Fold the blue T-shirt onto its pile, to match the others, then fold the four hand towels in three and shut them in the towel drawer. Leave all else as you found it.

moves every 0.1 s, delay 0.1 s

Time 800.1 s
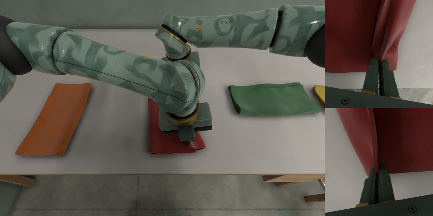C555 R516597348524595519403524504003e566530306 L515598294525597500597475500004e431534306 E500554

R497503499501501496500 L498503499500500496500
R495505500500501494500 L497505500500500494500
R495506500500501494500 L497507500501500493500
R497508499500501495500 L498508499500500494500
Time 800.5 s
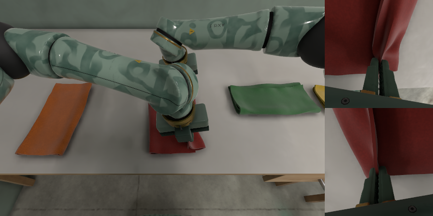C555 R515598348529594519404529505003e562530306 L514599294529596500596471500004e427537306 E500554

R499508499500501497500 L499508499
R500507499 L500507499
R500506500 L500505500
L500503500500500499500
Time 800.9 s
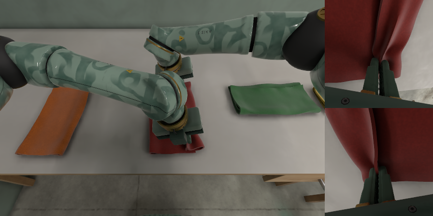C555 R514602348534592518406533506003e557532307 L514603294534594500594466500004e424541305 E500554

hold
hold
R501502499500500500500
hold
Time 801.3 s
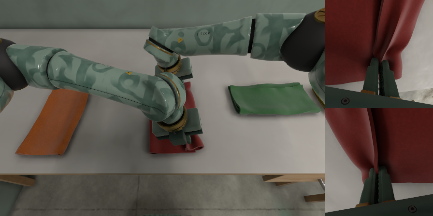C555 R514602348534592519406533507003e557532307 L514603294535594500594465500004e423542305 E500554

hold
R499502500 L499501499
R497502500 L498501499e498504499
R495502499 L496501500e496504499
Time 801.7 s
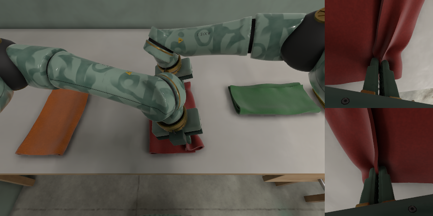C555 R514602348534592519406533507003e557532307 L514603294535594500594465500004e423542305 E500554

R492502499 L494500500500500500500e495501499
R491501500 L494501499e495500499
R491501500 L494501499e496500499
R492502500 L494501500e495501499
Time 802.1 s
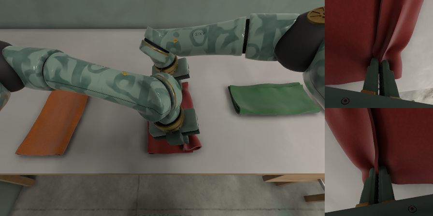C555 R511602348535592519406534507003e554532307 L512603294535594500594465500004e421543305 E500554

R492502500 L494501500e495501499
R491502500 L494501500e495501499
R491502500 L494501499e495500499
R493502500 L495500500e496500499
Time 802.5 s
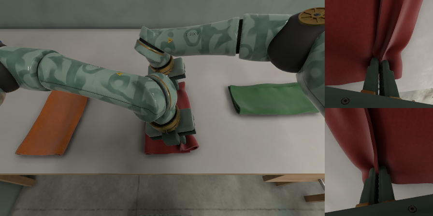C555 R508602348535592519406534507003e551532307 L510603294535594500594465500004e419543304 E500554

R495502500 L496500500e497501499
R497502499
hold
L499501499
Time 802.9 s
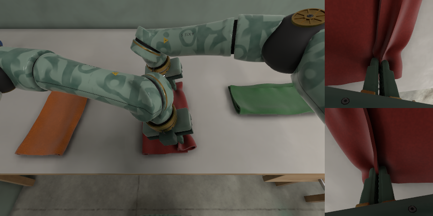C555 R506602348535592519406534507003e549533307 L508603294535594500594465500004e417543304 E500554

hold
R499501500
R500498500 L501497500500500501500
R502493500500499502500 L503492500
R504486500500499503500 L506485499500500502500
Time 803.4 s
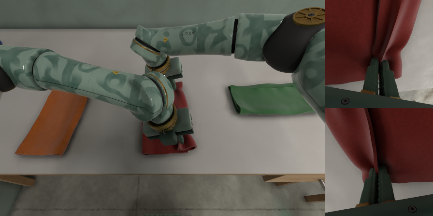C555 R506601348534592519406533506003e549532306 L508602294534594500594466500004e418542304 E500554

R505481500500500503500 L507481499500500503500
R506482499500500503500 L509481499500500504500
R508484499500499503500 L510483500500500504500
R512487500500499504500 L514485499500500504500
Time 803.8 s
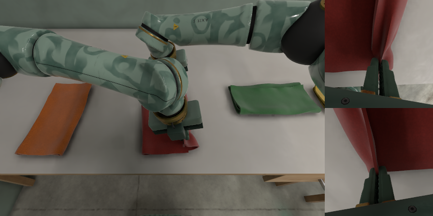C555 R508594348529594519404529506003e555528306 L512595294529596500596471500004e423535305 E500554

R514488500500499506500 L516487499500500505500
R516491500500499506500 L518490499500500506500
R517494499500499506500 L518493499500500506500
R516499499500499506500 L518499499500500506500
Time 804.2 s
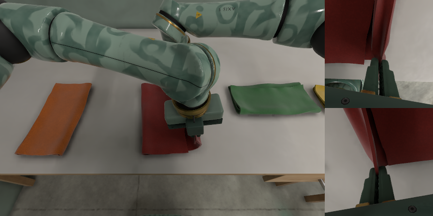C555 R515590348521596520402521504003e565526306 L518590294522598500598478500004e434528306 E500554

R516504500500499506500 L518504499500500506500
R516508500500498506500 L518508499500500506500
R515510500500498507500 L517510499500500506500
R513511499500499507500 L516512499500500506500
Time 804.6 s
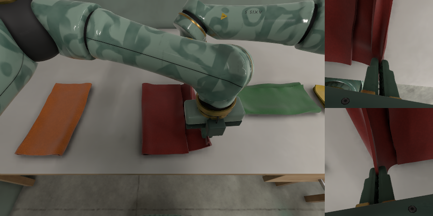C555 R522592348512597520401512502003e576528304 L526592293513599500599487500004e447525305 E500554

R512512500500499506500 L514513499501501506500
R511514500500499505500 L512515498501501506500
R509516500500499505500 L510516499500500505500
R507513499500499504500 L508514499500500504500
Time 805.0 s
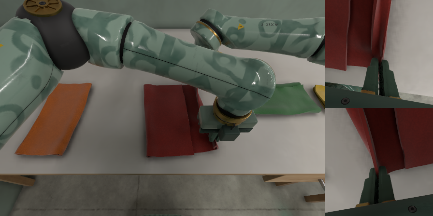C555 R527599348503598520400503500003e587535300 L533599293503600500600497500004e460528302 E500554

R505509499500499503500 L506510499500500503500
R502504500 L503504498
hold
R500500500 L499500499
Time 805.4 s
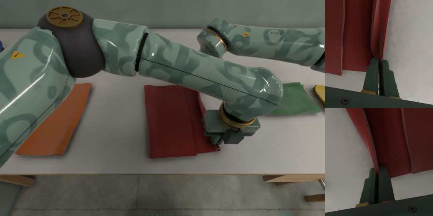C555 R529601348500598519400500499003e589537299 L534602293500600500600500500004e464530301 E500554

hold
L500500499
R499499500501500501530 L500500499500500500529
hold
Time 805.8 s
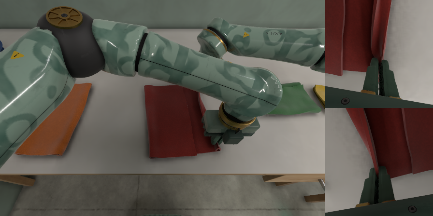C555 R529601348500598520400500499003e589537299 L534602293500600500600500500004e464530301 E500554

R500500499
hold
hold
hold
R508498500500501497500 L506498500500500498500
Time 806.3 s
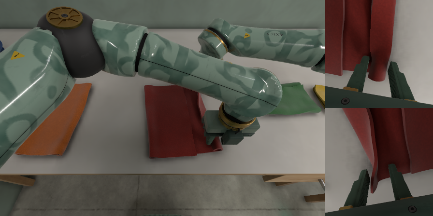C555 R529601348500598520400500499033e589538299 L534602293500600500600500500033e464530301 E500554

R515496500500501495500 L512497500500500496500
R514491500500501496500 L511491499500500496500
R510486499500501497500 L507485500500500496500
R503480499 L500480500500500498500
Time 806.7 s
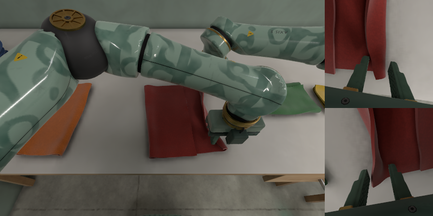C555 R533600348505598520400504501033e590535299 L538600293504600500600496500033e464530300 E500554

R495479499499500501500 L493480500500500501500
R486486498500499502500 L486486500500500503500e491491502
R479495497500499502500 L479495501500500503500
R472499496500499503500 L472499503500500503500
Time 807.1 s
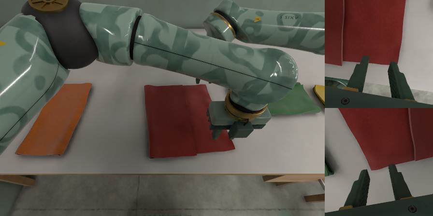C555 R531593348504598520400504501033e590531299 L535593293504600500600496500033e461526301 E500554

R469500496 L469500503
R474500496500500502500 L474500502500500502500
R481500497 L481500501500500502500
R491499498 L491500501
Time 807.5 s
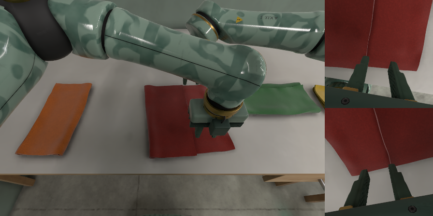C555 R520593347501598520400501500033e583532302 L524593295502600500600498500033e452524303 E500554

R497499499
L500499500
L500499499
R500500499
R499502498500499501500 L499502499500499501500
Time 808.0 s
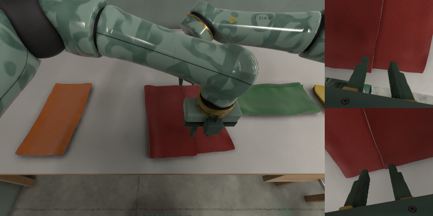C555 R517593346500598520400500500033e581533303 L521593295500600500600500500033e450523304 E500554

R498505497500498501500 L497506500500498502500
R496508496500496502500 L495509500500497502500
R494511495500495502500 L494512499500496503500
R495512494500495502500 L495513499500495503500
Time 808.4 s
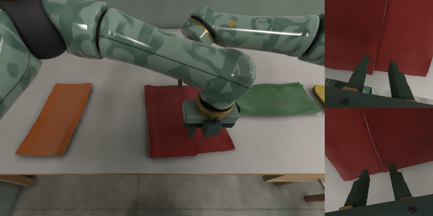C555 R516595345498598520400499497033e582534302 L520596295498600500600502502033e451524304 E500554

R496512495501496502500 L496513499500496503500
R498513497500497502500 L497513499501497502500
R499513499 L499512499
R500510500 L500510500500500500500
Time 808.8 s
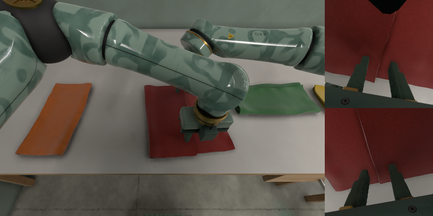C555 R515601344494598520401496491033e583538302 L518602295494600500599506508033e452526304 E500554

R499507500 L500507500
R499504499 L500504499
R500501499
hold
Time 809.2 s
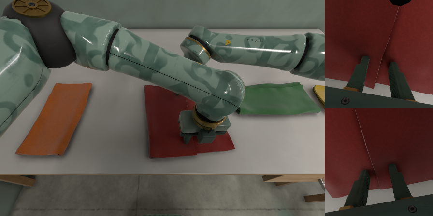C555 R515604344494598520401496490033e582540302 L518605295494600500599506508033e453528304 E500554

hold
R500501499500500500540 L500500500500500500526
R500501499500500500540
R500501499500500500540
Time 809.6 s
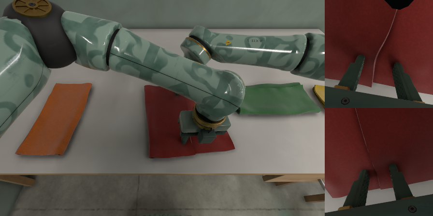C555 R515604344494598520401495490050e582540302 L518605295494600500599506508059e453528304 E500554

hold
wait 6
R500501500500500500534 L500501499500500500523
hold
hold
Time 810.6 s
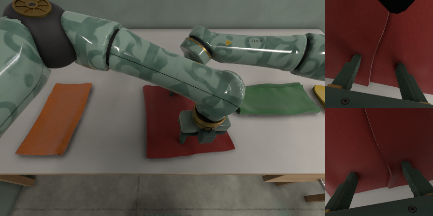C555 R514604344493598520401495490079e582540302 L518605295494600500599506508068e453528304 E500554

L500501500
hold
hold
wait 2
R503491500500501499500 L502490500500500499500
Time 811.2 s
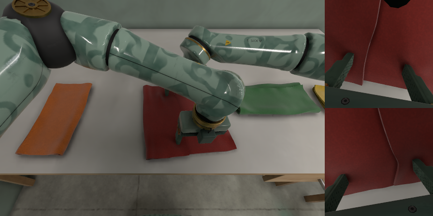C555 R514604344494598520401496490108e582540302 L518605295494600500600506508082e453528304 E500554

R505482500500501498500 L504481500500500498500
R503484500 L503485499
L500494499e499500500
hold
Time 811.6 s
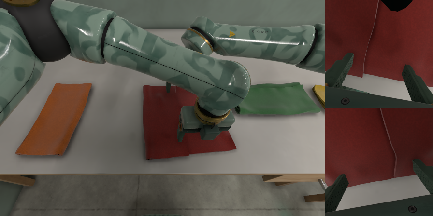C555 R516599344496598520400497491108e583537302 L519600295496600500600504508082e452525304 E500554

L500500500
hold
hold
R504498500500500499460 L505498499500500499460
R509497501500500499460 L510497499500500499460
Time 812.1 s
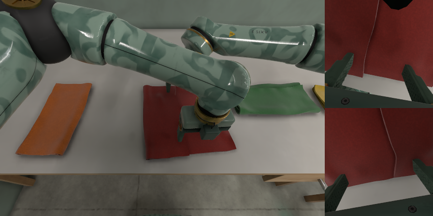C555 R516599344496598520400497491108e583537302 L519600295496600500600504508082e452526304 E500554

R514496502500500498460 L516495499500500499464
R518495503500500498473 L520494500500499498500
R520495504500501498500 L522495500500500498500
R520497504500501498500 L523497500500500498500
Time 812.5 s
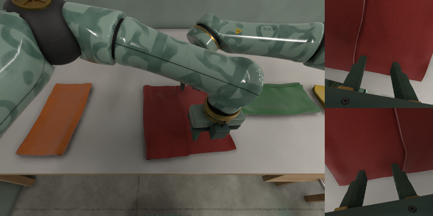C555 R521597345498598520400500491041e586535301 L525598295498600500600502509041e456526303 E500554

R520499503 L523499499
R521501503 L522501499
R521503503 L522503499
R520505503 L521505499
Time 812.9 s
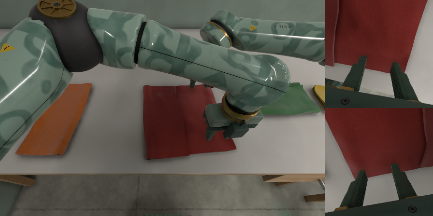C555 R531597347500598520400501491041e593535298 L537598295499600499600501509041e467528299 E500554

R516504502 L517504499
R512502501 L512502500
L506501500
R501500500 L502500499
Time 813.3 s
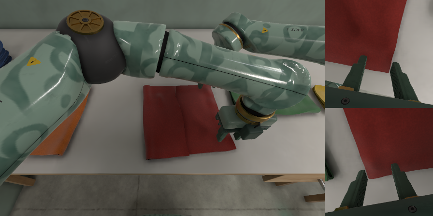C555 R537599348500598520400501491041e596535296 L543599295499600500600501509041e472530297 E500554

hold
hold
R501502500 L500503500e500507501
R501506500 L501507500e500513501
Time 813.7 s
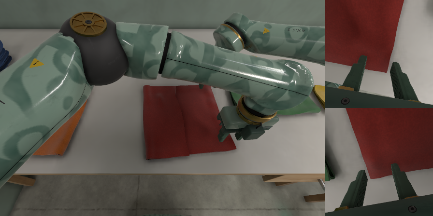C555 R538599348500598520400501491041e596535296 L543599295500600500600500509041e472530297 E500554

R501510501 L501511500e499518501
R502512501 L501513500e498521501
R502511501 L501511500e499519500
R501508500 L501508500e500514499
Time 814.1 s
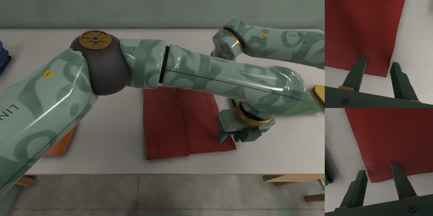C555 R538603348500598520400502491041e596538296 L544603295500600500600500508041e472537297 E500554

R500503500
L500502499
hold
hold
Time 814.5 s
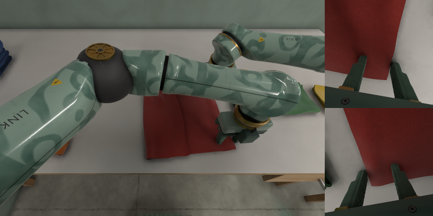C555 R538604349500598520400501492041e596539296 L544605295500600500600500508041e472540297 E500554

R500503499500500499493 L500502499500500499493
hold
L500502500500500500500
R501503500500500500493 L501502500500500500493
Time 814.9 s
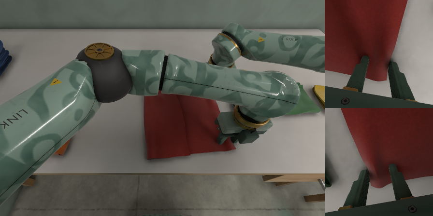C555 R538604349500598520400502492034e596539296 L544605295500600500600500508034e472540297 E500554

hold
R501502500500500499493 L500502500500500500493
hold
R502503500500500499493 L500502500500500500493
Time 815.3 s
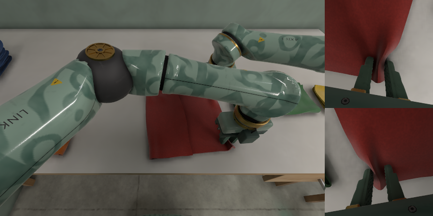C555 R538604349500598520400501492021e596539296 L544605295500600500600500508021e472540297 E500554

hold
R501502500499500500495 L501502499500500500495
hold
R501503499500500500497 L500502500500500500497
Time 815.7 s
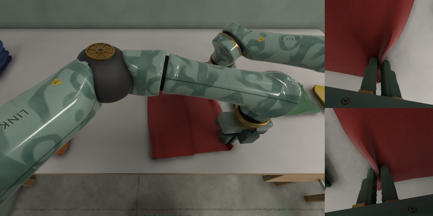C555 R538604349499598520400501492009e596539296 L544605295500600500600500508009e472540297 E500554

hold
R501502499500500499497 L500502500500500500497
hold
hold
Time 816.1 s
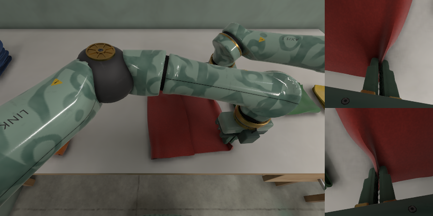C555 R539604349500598520400501492005e596539296 L544605295500600500600500508005e472540297 E500554

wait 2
R498496499500500498500 L498495499500500498500
R497489499500500497500 L496487499500500497500
R494480498500501496500 L494477498500500495500
R492473497500501494500 L493471497500500494500
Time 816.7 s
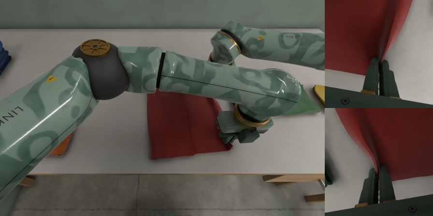C555 R538602348502598520400504492004e595537296 L543603295502600500600498508004e470539298 E500554

R490472498500501493500 L490470497500500494500
R486474498500501493500 L486473497499500494500
R481477498500502493500 L481476497499500493500
R476479498500502493500 L476479497500500493500
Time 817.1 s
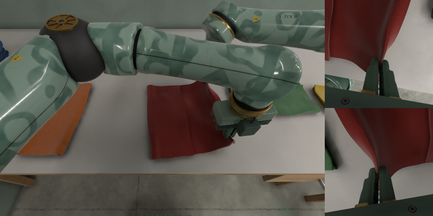C555 R534591348511597520401512493004e589529299 L539591294511599500599489508004e461532302 E500554

R473484498500501493500 L473484498500500493500e462499509
R472489497500501492500 L472488498499500493500e461504507
R471493497500502492500 L470493497499500493500e459506505
R470495498500502493500 L469496497500500493500e457508503
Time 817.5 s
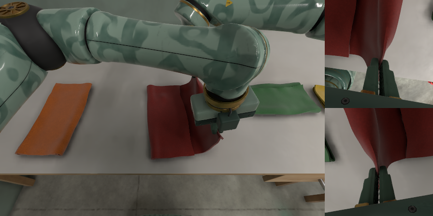C555 R523584347521596520403523495004e574522303 L528583293522598500597478508004e445531305 E500554

R470499498500501493500 L469500497500500493500e456512501
R470503498500501493500 L469504498500500493500e456516498
R471507497500501493500 L470508498500500493500e459520494
R472509497501501493500 L472510497500500493500
